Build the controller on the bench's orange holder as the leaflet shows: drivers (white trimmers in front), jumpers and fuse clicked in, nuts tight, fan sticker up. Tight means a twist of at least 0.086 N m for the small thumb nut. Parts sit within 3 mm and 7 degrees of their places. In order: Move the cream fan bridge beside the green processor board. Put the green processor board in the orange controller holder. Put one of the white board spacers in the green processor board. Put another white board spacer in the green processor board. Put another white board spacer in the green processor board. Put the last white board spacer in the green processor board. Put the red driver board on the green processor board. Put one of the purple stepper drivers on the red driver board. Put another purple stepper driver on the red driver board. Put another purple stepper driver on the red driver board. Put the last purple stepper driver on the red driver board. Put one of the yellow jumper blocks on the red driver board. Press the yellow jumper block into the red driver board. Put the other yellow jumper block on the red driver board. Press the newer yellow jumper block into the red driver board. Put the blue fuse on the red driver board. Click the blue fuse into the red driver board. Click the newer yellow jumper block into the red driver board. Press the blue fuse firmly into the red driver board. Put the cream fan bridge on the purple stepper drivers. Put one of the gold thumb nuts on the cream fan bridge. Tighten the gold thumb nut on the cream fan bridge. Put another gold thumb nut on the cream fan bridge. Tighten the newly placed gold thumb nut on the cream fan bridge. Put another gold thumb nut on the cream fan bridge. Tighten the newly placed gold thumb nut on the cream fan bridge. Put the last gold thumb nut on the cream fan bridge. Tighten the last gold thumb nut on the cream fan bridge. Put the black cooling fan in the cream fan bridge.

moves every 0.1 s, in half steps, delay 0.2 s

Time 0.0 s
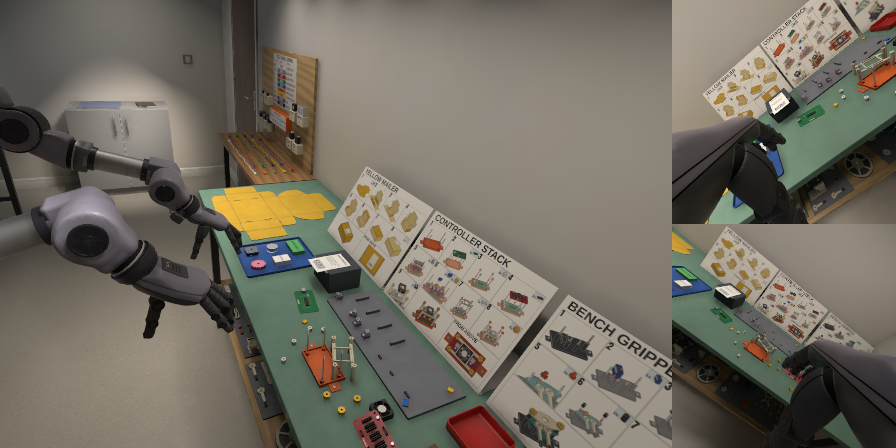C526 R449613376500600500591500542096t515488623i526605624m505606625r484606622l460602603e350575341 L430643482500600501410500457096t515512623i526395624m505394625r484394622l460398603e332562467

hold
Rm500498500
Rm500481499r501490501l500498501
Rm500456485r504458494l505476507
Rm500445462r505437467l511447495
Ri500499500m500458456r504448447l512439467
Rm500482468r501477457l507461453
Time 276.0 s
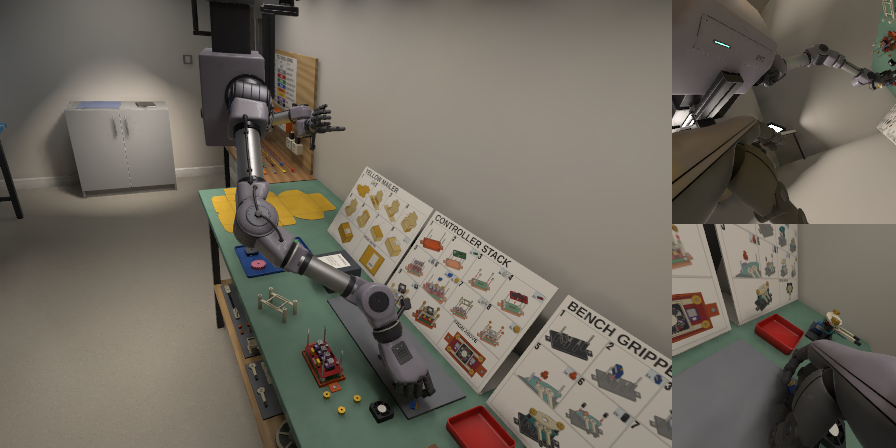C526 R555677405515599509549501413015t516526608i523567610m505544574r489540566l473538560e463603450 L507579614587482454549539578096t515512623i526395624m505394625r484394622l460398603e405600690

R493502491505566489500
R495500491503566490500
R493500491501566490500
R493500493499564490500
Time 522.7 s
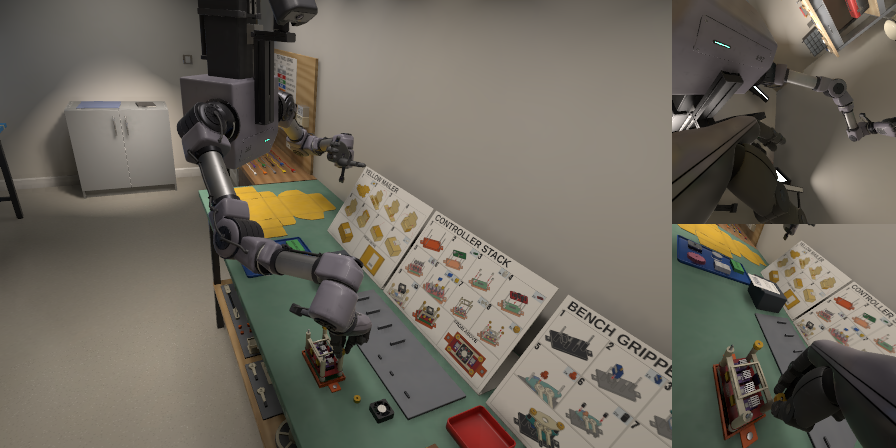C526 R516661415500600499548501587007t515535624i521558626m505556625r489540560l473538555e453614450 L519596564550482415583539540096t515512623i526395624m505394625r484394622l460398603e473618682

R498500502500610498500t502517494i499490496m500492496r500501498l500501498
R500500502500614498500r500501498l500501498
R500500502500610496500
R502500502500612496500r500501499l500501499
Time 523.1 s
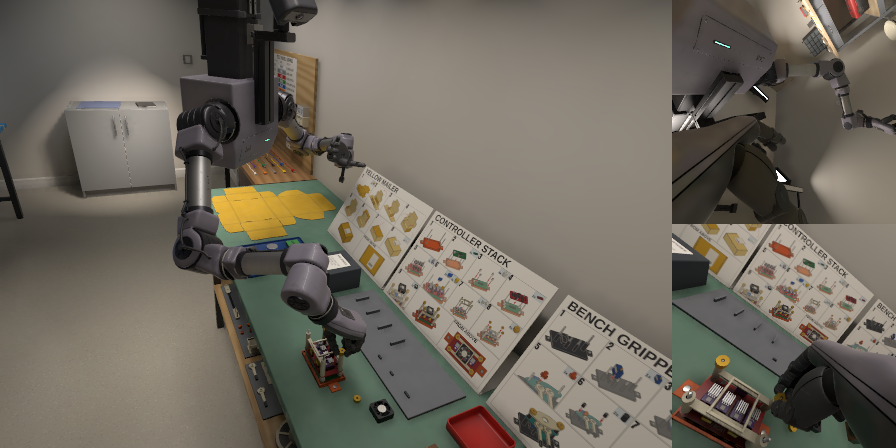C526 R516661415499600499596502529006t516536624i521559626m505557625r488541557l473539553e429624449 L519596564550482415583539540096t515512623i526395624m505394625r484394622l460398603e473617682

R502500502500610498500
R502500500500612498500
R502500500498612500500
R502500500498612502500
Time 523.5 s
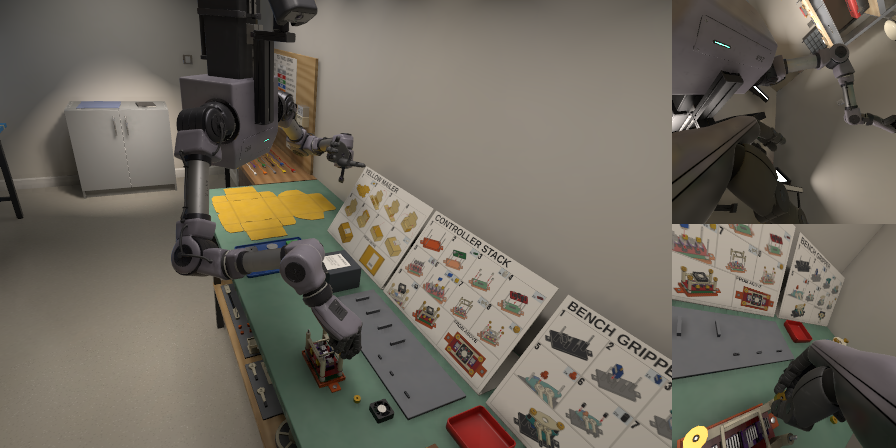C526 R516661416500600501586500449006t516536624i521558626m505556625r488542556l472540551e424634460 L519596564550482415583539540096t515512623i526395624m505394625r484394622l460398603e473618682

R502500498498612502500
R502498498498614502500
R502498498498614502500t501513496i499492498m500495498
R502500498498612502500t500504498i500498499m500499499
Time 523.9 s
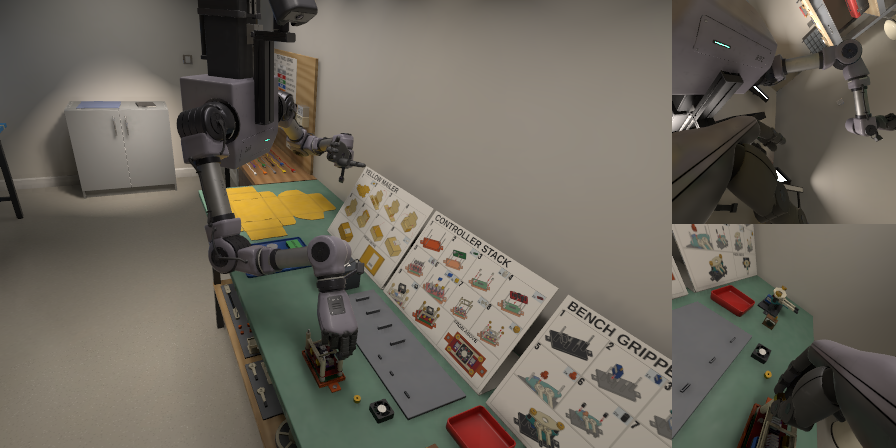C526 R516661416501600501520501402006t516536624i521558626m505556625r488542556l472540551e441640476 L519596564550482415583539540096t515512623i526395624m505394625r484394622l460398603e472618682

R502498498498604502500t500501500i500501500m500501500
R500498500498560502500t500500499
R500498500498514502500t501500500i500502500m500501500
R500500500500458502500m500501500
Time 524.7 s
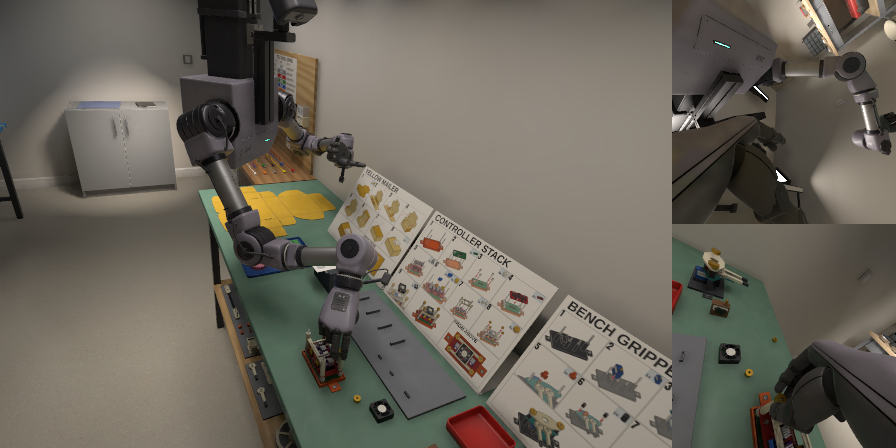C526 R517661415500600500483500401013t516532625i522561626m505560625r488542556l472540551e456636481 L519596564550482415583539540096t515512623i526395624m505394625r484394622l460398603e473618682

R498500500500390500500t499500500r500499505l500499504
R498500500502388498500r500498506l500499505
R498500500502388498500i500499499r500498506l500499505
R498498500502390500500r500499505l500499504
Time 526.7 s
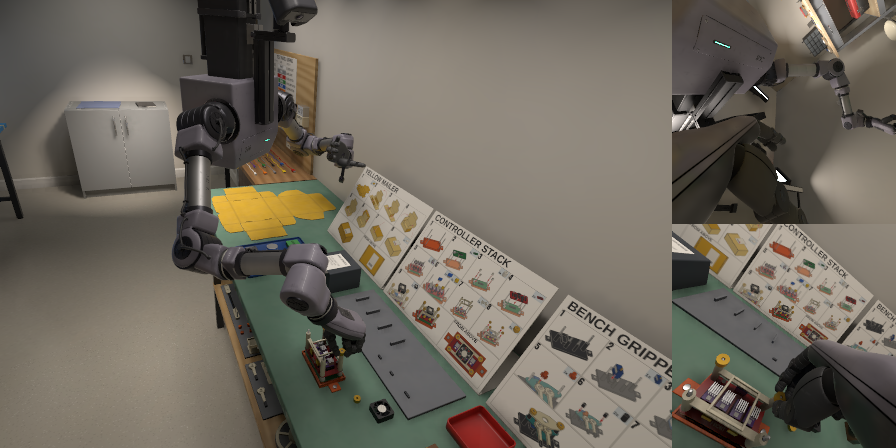C526 R516661415499600499596501529007t514537624i522561625m505557625r489540563l473538557e429624449 L519596564550482415583539540096t515512623i526395624m505394625r484394622l460398603e473617682

R502500504500612498500r500500497l500500498
R504500501500612498500
R504500501498612498500r500501497l500501498
R504500501498614500500
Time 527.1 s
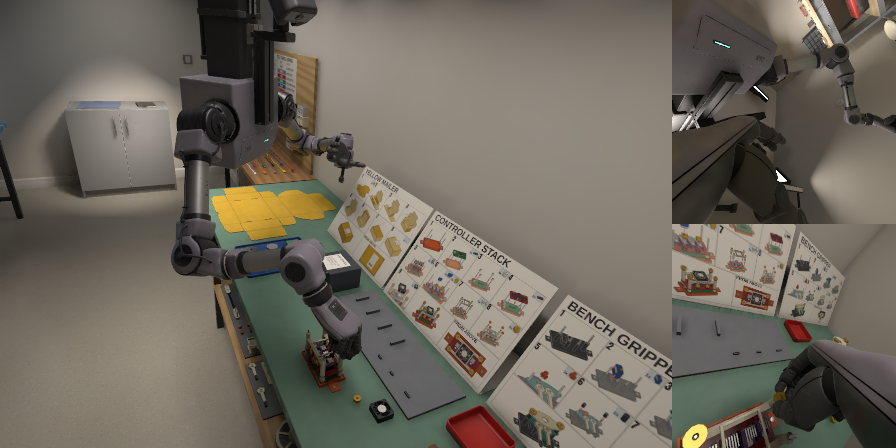C526 R516661415499600500586501449007t514537624i522560625m505557625r489540559l473538555e424634460 L519596564550482415583539540096t515512623i526395624m505394625r484394622l460398603e473618682

R506500499498612500500t504515494m500495498r500501498l500501498
R506500497498610500500
R504500498498614502500t503512496i500495498m500497499r500501499
R504498498500612502500t501505499i500499500m500499500r500500501
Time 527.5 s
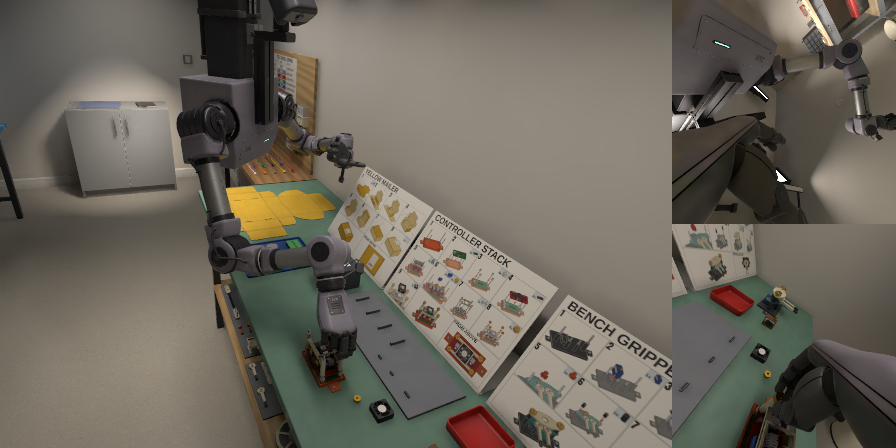C526 R516661416501600500521500402006t514536624i522560625m505555624r488541557l473539552e441640476 L519596564550482415583539540096t515512623i526395624m505394625r484394622l460398603e472618682

R504498498498606502500t500501500i500501500m500501500l500500501
R504498498498564502500t500501500i500501500m500501500
R502498498498514502500t501501500i500502500m500501500
R502500498500458500500t501500499i500502500m500501499
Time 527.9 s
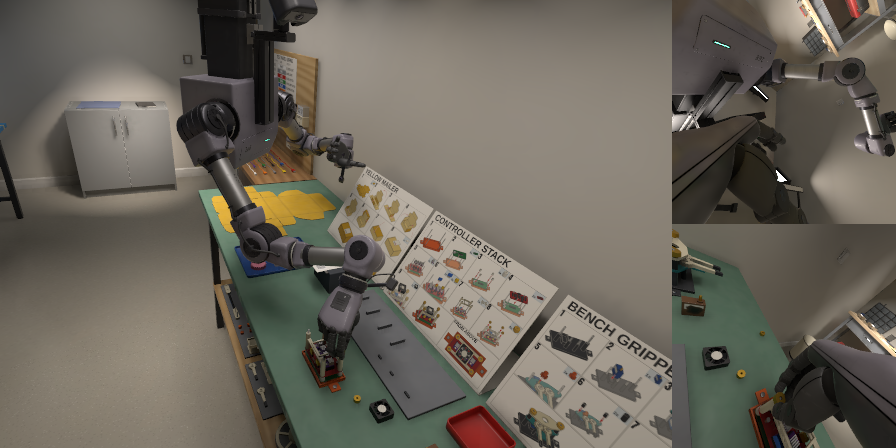C526 R516661415500600500448500415009t513534624i522560625m505556625r488541557l473539552e461633481 L519596564550482415583539540096t515512623i526395624m505394625r484394622l460398603e472618682

R502500500500418500500t501499499i500503500m500503499
R500500500500398500500t501498499i500502500
R498500500500392500500i500501500m500502500
R498500500500392500500i500499500
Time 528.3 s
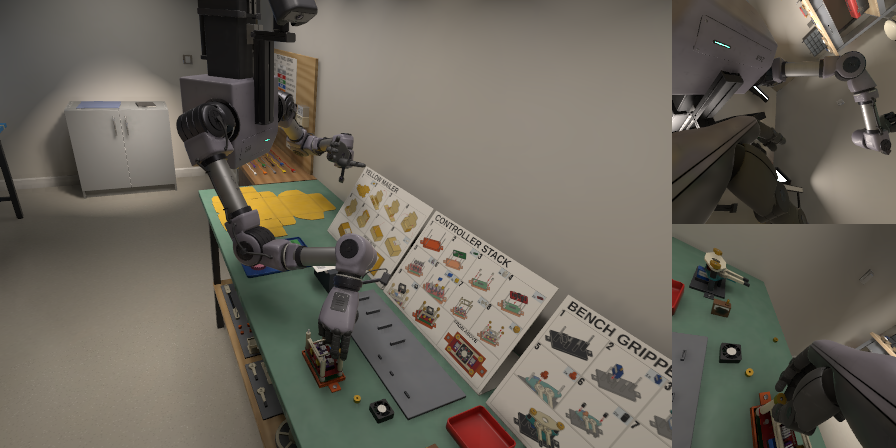C526 R516661415500600500484500401013t513533624i522563625m505559624r488541557l473539553e456636481 L519596564550482415583539540096t515512623i526395624m505394625r484394622l460398603e473618682

R498500500500392498500t500500501
R500498500502390498500m500502501r500499503l500499502
R498498500502388500500t501500501r500499505l500499504
R498500500502390500500i500501500m500502501r500499506l500499505
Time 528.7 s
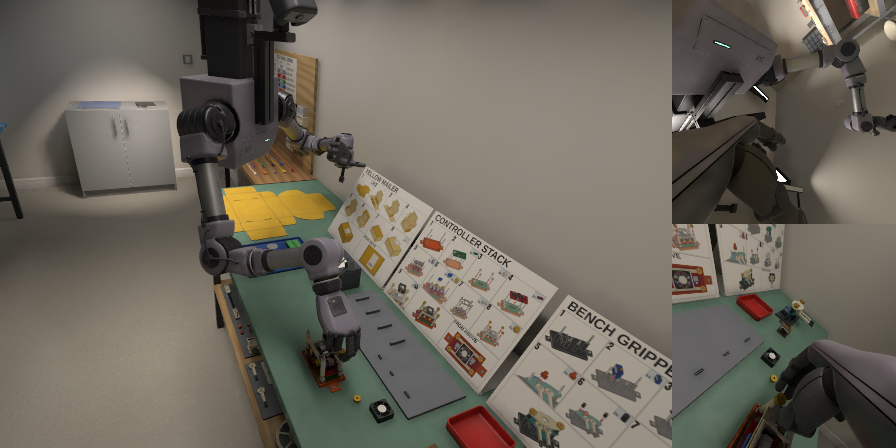C526 R516661416499600499561500421015t513531624i522562625m505560624r488541557l473539553e436640473 L519596564550482415583539540096t515512623i526395624m505394625r484394622l460398603e473617682

R498500500502388500500t501499500r500500505
R498500498504392500500l500500503
R500498498504390500500r500500502
R500496498504388500500
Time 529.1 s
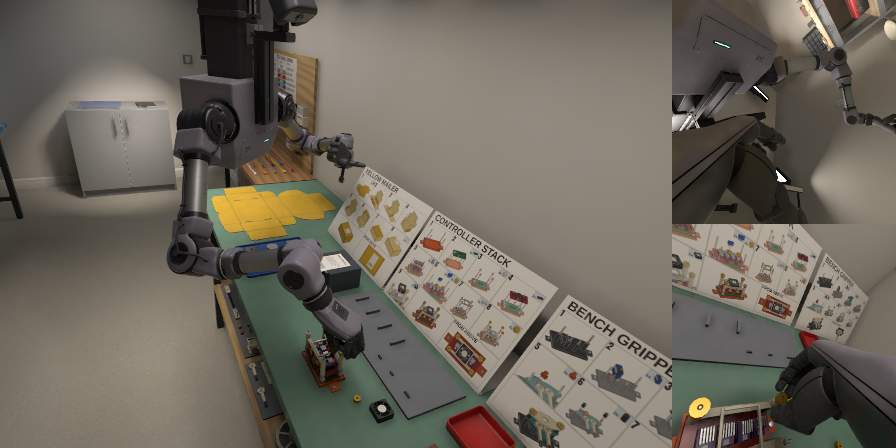C526 R516661416498600498600501490016t514531625i522563625m505562625r489540564l473538558e423631456 L519596564550482415583539540096t515512623i526395624m505394625r484394622l460398603e473617682

R500498496504390500500t501502500m500498500r500500501
R500500498504390500500t501506500i500496500m500495500
R502498500502396500500
R502496504502434502500t500505500m500501500
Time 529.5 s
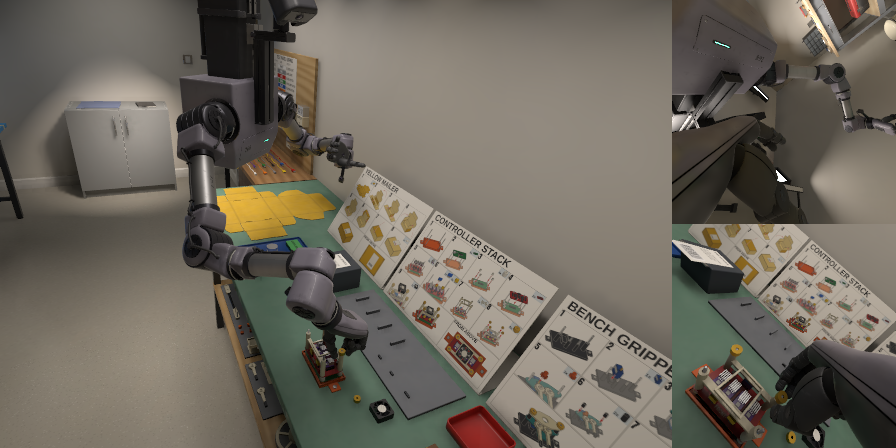C526 R515661415500600498574501567016t515532624i522563625m505561625r489540566l473538560e435621448 L519596564550482415583539540096t515512623i526395624m505394625r484394622l460398603e473618682

R499496504502476504500t500501500i500499500m500499500
Rt500508497i500498499m500497498r500500499l500500499
Rt501514495i500495498m500493497r500500497l500500497
R500500502500508500500t501508497i500497499m500495498
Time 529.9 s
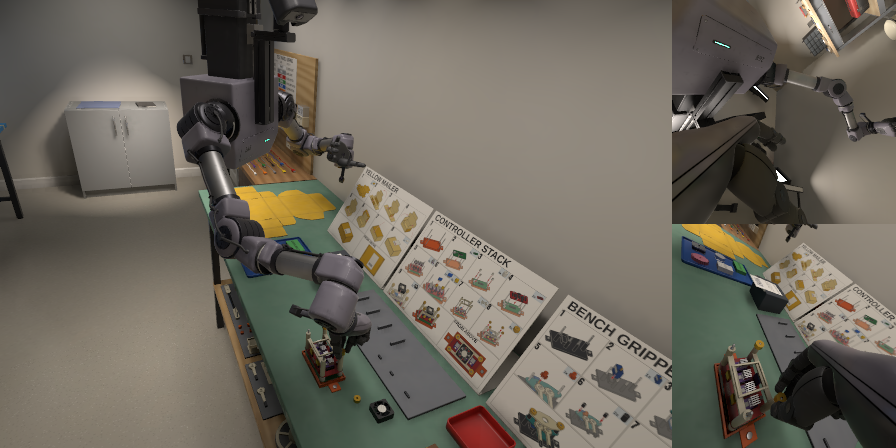C526 R515661415500600500543500590011t515534625i522561625m505560626r489540566l473538560e453613450 L519596564550482415583539540096t515512623i526395624m505394625r484394622l460398603e473618682

R500502500500546500500t501508497r500500497
R500502500500586500500t501510497i500497499m500494498r500500497l500500498
R498500502500608500500t501512497i500496499l500500498
R500500504500612498500t501512496i500494498m500494497r500500497l500500498
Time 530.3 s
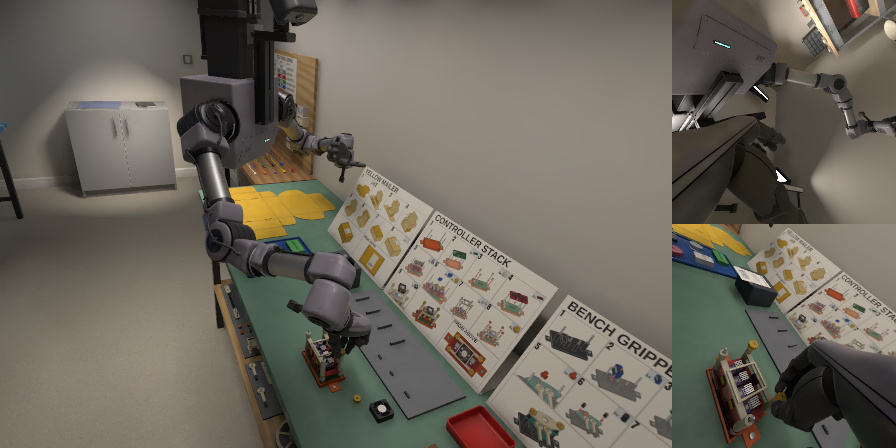C526 R516661415500600499562501579008t515536624i522560625m505559625r489540562l473538557e448616449 L519596564550482415583539540096t515512623i526395624m505394625r484394622l460398603e473618682

R502500504500612498500t502514495i499493498m500492497r500501497l500500498
R502500502500610498500t502515494m500492496l500501498
R504500501500610496500r500501497l500501498
R504500500500612496500r500501498l500501498
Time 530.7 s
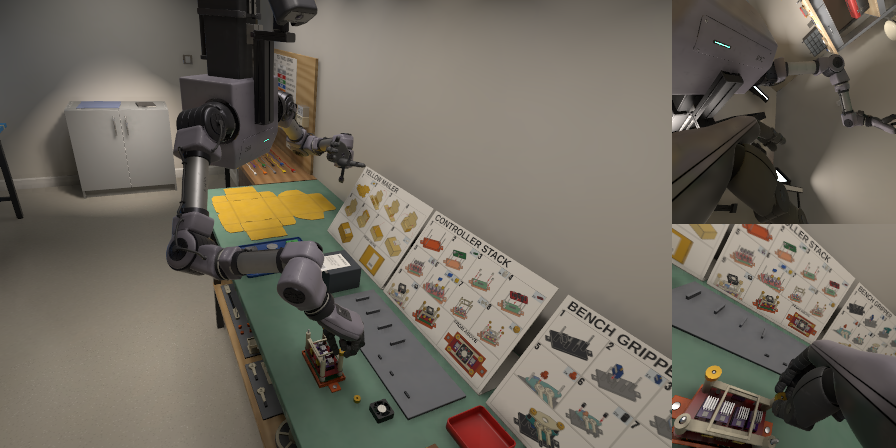C526 R515661416498600499600502508007t515537624i522559625m505558625r488541559l473538554e425626451 L519596564550482415583539540096t515512623i526395624m505394625r484394622l460398603e473617682

R504500500498614498500l500501498
R504498498498610500500
R504498498498614500500
R502500498498614502500
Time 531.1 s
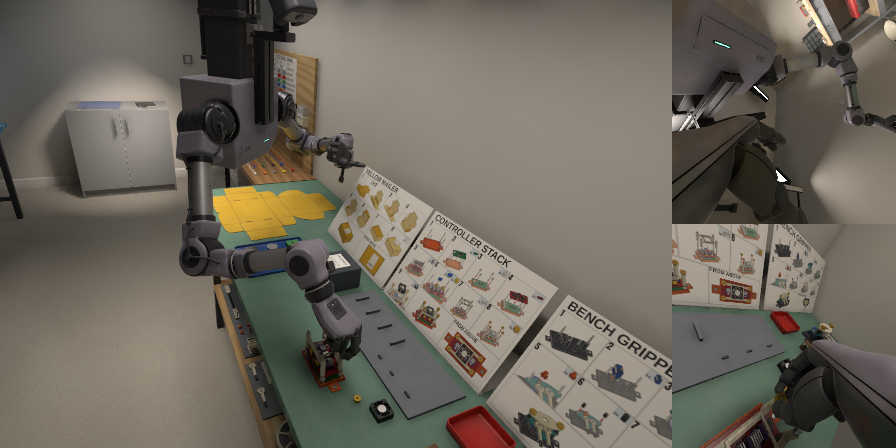C526 R516661416500600500574500433007t514537624i521559625m505558625r488542556l472539551e426637464 L519596564550482415583539540096t515512623i526395624m505394625r484394622l460398603e473618682

R501498496498614502500t504516494m500493497r500501499l500501500
R501498496498614502500t504512496i500496499m500495498
R500498496498614502500t502504499i500499500m500498500r500499500l500500499
R500498496499604504500t501500500i500501500m500501500r500499501l500499500
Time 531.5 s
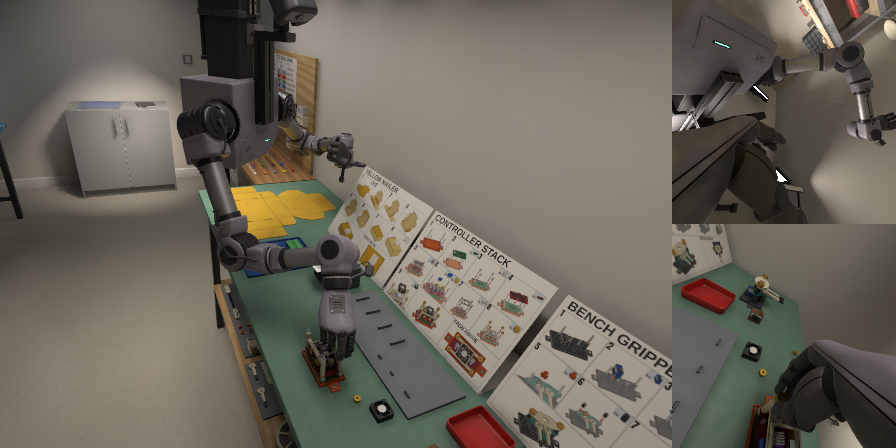C526 R516661416501600501500501400007t513536624i521558625m505558625r488543556l472540551e446640479 L519596564550482415583539540096t515512623i526395624m505394625r484394622l460398603e472618682

R498498498499562504500
R500498500498512502500t501501500i500501500
R498500500500456502500t501501499i500502500m500501499
R498502500500414502500t501500499i500503500m500502500
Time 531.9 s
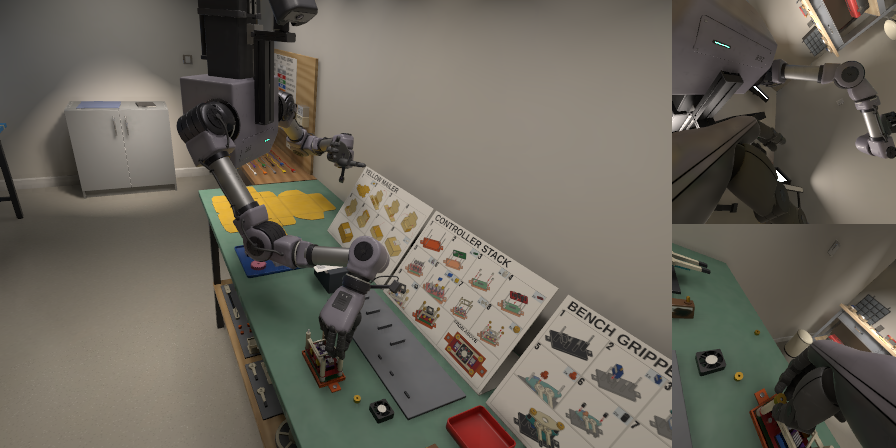C526 R516661415500600499445500416011t513533624i522559625m505559625r488542557l472539551e463631480 L519596564550482415583539540096t515512623i526395624m505394625r484394622l460398603e472618682

R498502500500392502500m500502500
R498500500500386500500i500501500
R498498500500384500500i500499500
R498498500500382500500
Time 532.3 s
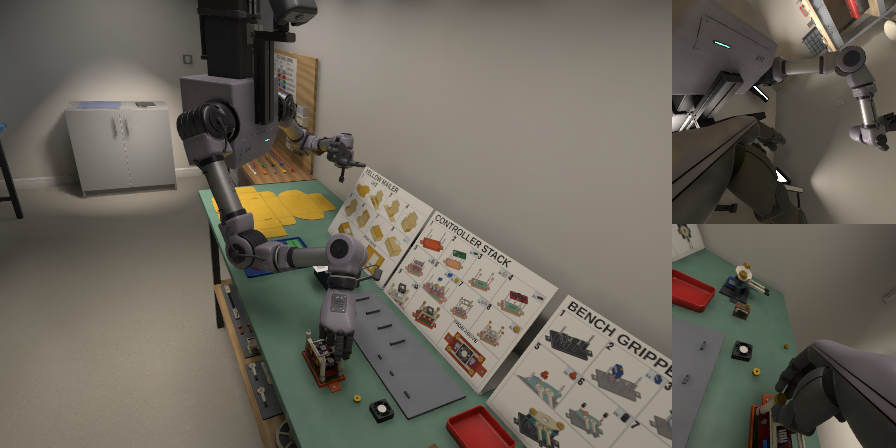C526 R516661415499600500505500400014t514533624i522562625m505561625r488542557l472539551e451638480 L519596564550482415583539540096t515512623i526395624m505394625r484394622l460398603e473617682

R498500500502382500500
R498500500502386498500
R498498500502386498500
R498500500504384500500
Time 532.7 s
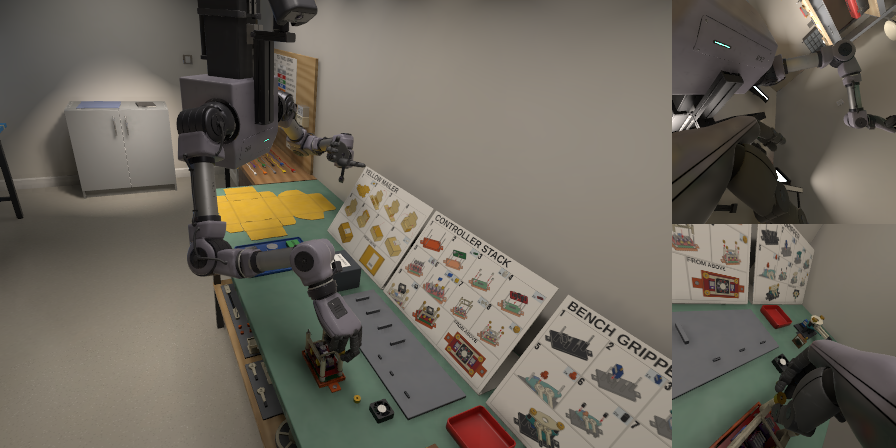C526 R516661416498600499579501439014t514533624i522561625m505562625r488542557l472539551e430638468 L519596564550482415583539540096t515512623i526395624m505394625r484394622l460398603e473617682

R500498498504384500500
R500498498504386500500t501499501i500502501m500499501r500498510l501498509
R500498498502384500500t501503501m500496501
R500498500504392498500m500495500
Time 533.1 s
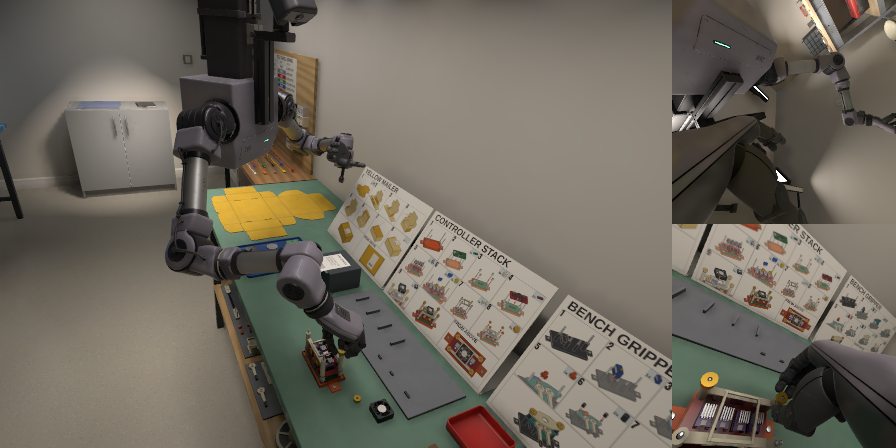C526 R516661416499600499598502520014t514533624i522561625m505562625r488542557l472539551e424627452 L519596564550482415583539540096t515512623i526395624m505394625r484394622l460398603e473618682

R500496502504432498500t501505500m500494500r500500502
R500496502502474500500t500505500m500499500
R498500502t500507498i500496499m500498499r500500499l500500499
Rt501511496i499493498m500495497r500500497l500500497
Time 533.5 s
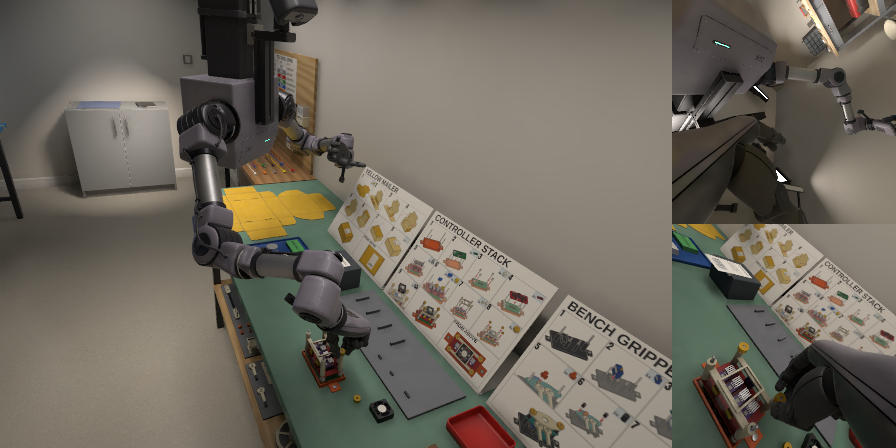C526 R516661415501600499568500573011t515534625i522563626m505558626r489540566l473537560e440619448 L519596564550482415583539540096t515512623i526395624m505394625r484394622l460398603e473618682

R500502502500506502500t502515494i499491497m500492495
R500502502500532502500t503522491i499490497m500488494r500500497l500500497
R500500502500558500500t503524490i499490497m500488494r500500497l500500498
R500500502500570498500t502522491i499492497m500490495l500500498
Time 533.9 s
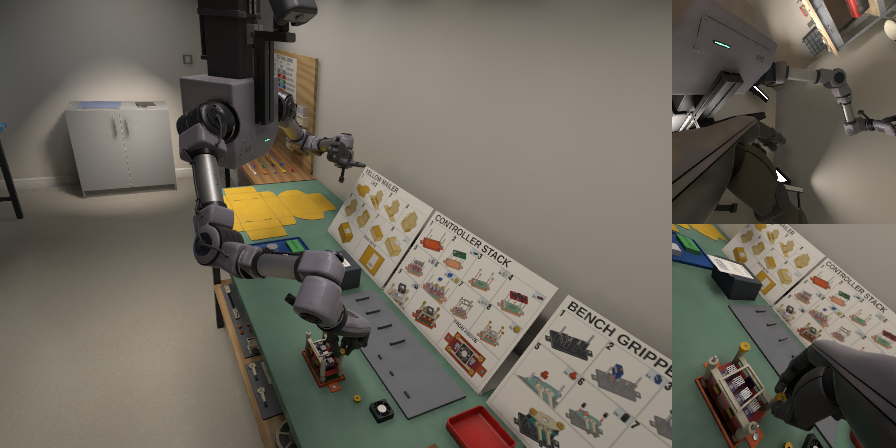C526 R516661415500600499571501571007t515536624i521559625m505557625r489540564l473537557e441619449 L519596564550482415583539540096t515512623i526395624m505394625r484394622l460398603e473618682

R500500502502572498500t504523490i499491496m500488494r500500497l500500498
R502500500502572498500t506524490m500487494r500500497l500500498
R502500500500574500500t507521492i500494498m500488495l500501498
R502498500500574500500t507517494i500496499m500490496r500501497l500501498
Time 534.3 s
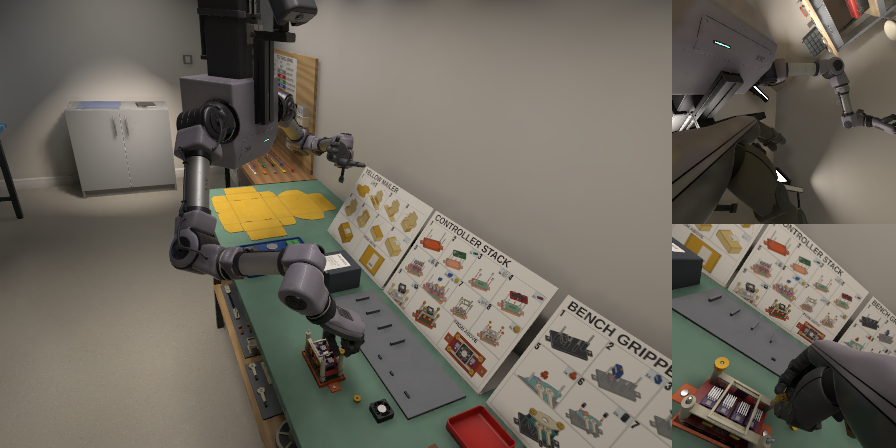C526 R516661416500600500596500527006t511537624i521557624m505558625r489540560l473537555e427624449 L519596564550482415583539540096t515512623i526395624m505394625r484394622l460398603e473617682

R502500500500572498500t507520492i500494498m500488494l500501498
R502500500498572498500t508522491i499492497m500487493
R502500504500572500500t508525490i499489496m500490495r500501499l500501499
R504500503500574500500t508524490i499487495m500493497r500502499
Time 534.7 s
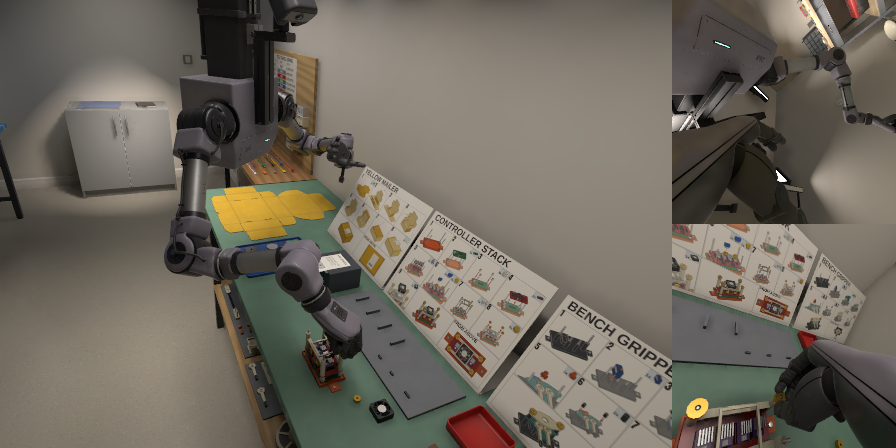C526 R516661415500600500596500474005t512537624i522560625m505554624r488541557l473538552e421631455 L519596563550482415583539540096t515512623i526395624m505394625r484394622l460398603e473618682

R504500503500574500500t509524490l500501499
R504500503500572500500t510524490l500501499
R506500503500572500500i499486495m500497499
R508498503500572502500
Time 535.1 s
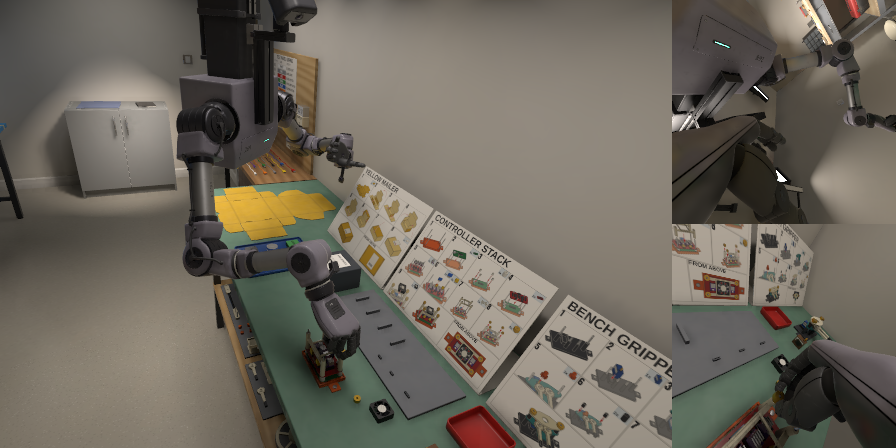C526 R515661415500600499569499427002t511538623i522560625m505550622r488543556l472539551e428638467 L519596564550482415583539540096t515512623i526395624m505394625r484394622l460398603e473618682

R508498501500574502500
R508500501500572500500
R508500501500572500500t512522490m500495497
R510498501500574500500
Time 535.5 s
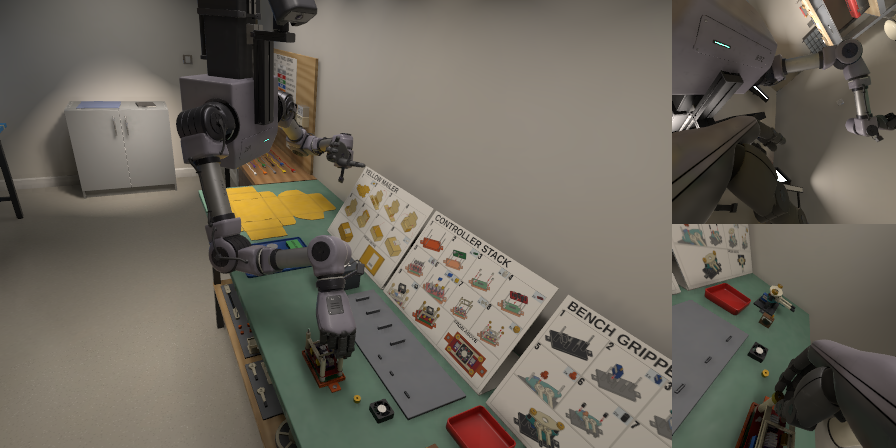C526 R515661415500600499522499402001t511539623i522560625m505550623r488543556l472540551e441640477 L519596564550482415583539540096t515512623i526395624m505394625r484394622l460398603e473618682

R512498501500568500500
R514496500500542500500t507522491i499488496m500494497
R514496498
R514496498502502500500t507521491
